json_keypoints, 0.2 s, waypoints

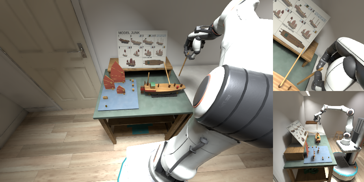R 562 -264 331, 7 0 -100, 99 -7 7, 0, tips 25 53 154, 26 77 156, 9 64 89, -15 61 80, -31 59 74. Base. Head -8 47. Camera 20 144 648, 67 -9 -73, -14 -99 0
{"arm": {"points": [553.4, -263.9, 451.0, 552.3, -263.0, 330.6, 572.2, -264.4, 332.0], "thumb": [24.5, 53.0, 154.3], "index": [26.4, 77.1, 156.4], "middle": [9.4, 64.1, 89.2], "ring": [-14.5, 61.2, 79.8], "little": [-30.8, 58.5, 73.6]}, "base": [0.0, 0.0, 0.000], "head": [-0.140, 0.822]}

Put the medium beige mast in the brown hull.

{"arm": {"points": [542.5, -299.3, 425.6, 541.0, -300.1, 305.2, 560.9, -301.5, 306.7], "thumb": [25.4, 58.6, 151.8], "index": [27.3, 72.0, 153.6], "ring": [-15.0, 61.8, 79.5], "little": [-30.0, 58.4, 74.1]}, "base": [0.0, -0.2, 0.000]}
